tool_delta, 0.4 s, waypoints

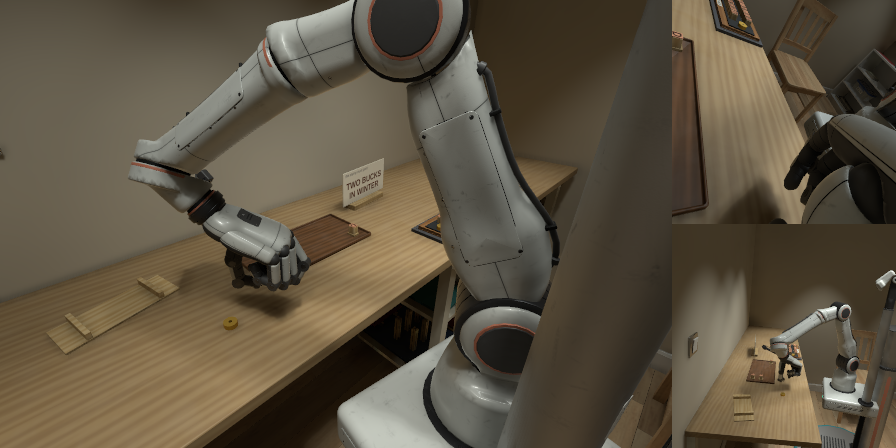R -135 413 532, 1 100 0, 100 -1 1, 21, tips 24 37 155, 24 96 156, 9 62 105, -14 57 94, -31 56 84. Base. Camera 1264, -1 46 89, 100 2 0

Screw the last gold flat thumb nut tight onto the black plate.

R452425527501500476500t500500499i500500500m500500499r500500500l500500500 B500500500
